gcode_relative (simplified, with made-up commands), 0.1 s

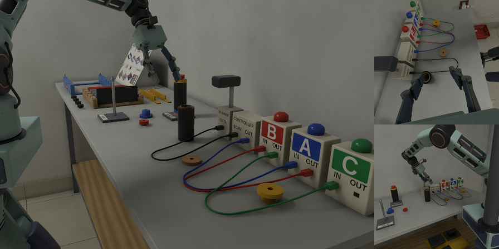R 467 316 1078, 30 -49 -82, -86 -51 -1, 78. Base. Camera 330 -764 1244, 18 94 -29, 98 -19 0

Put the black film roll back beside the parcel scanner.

G4 P0
